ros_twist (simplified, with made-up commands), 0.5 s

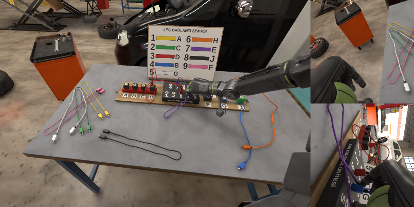R 594 -372 891, 69 -19 -70, 40 90 15, 15, tips 15 28 124, 15 74 127, 7 44 74, -10 40 66, -22 39 59. L 491 400 1035, 3 -16 -99, -98 -18 0, 12, tips 15 -28 124, 15 -65 125, 6 -44 74, -10 -40 66, -21 -39 60. Base. Head -16 45. Camera 100 -21 1377, 67 -20 -71, -28 -96 0

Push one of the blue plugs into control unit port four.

right_twist: {linear: {x: -0.060, y: -0.102, z: 0.032}, angular: {x: 0.60, y: 0.34, z: -0.74}}
right_gripper: {position: 0.000}
right_thumb: {thumb_x: 0.001, thumb_y: 0.021, thumb_z: -0.005}
right_index: {index_x: 0.003, index_y: -0.014, index_z: -0.005}
right_middle: {middle_x: 0.000, middle_y: 0.000, middle_z: -0.006}
right_ring: {ring_x: 0.000, ring_y: 0.000, ring_z: -0.005}
right_little: {little_x: 0.001, little_y: 0.002, little_z: -0.004}
left_twist: {linear: {x: 0.000, y: -0.003, z: 0.001}, angular: {x: 0.00, y: 0.00, z: 0.00}}
left_gripper: {position: 0.012}
left_thumb: {thumb_x: 0.000, thumb_y: 0.000, thumb_z: 0.000}
left_index: {index_x: 0.000, index_y: 0.000, index_z: 0.000}
left_middle: {middle_x: 0.000, middle_y: 0.000, middle_z: 0.000}
left_ring: {ring_x: 0.000, ring_y: 0.000, ring_z: 0.000}
left_little: {little_x: 0.000, little_y: 0.000, little_z: 0.000}
cmd_vel: {linear: {x: 0.000, y: 0.000}, angular: {z: -0.004}}
head: {pan: 0.00, tilt: 0.00}
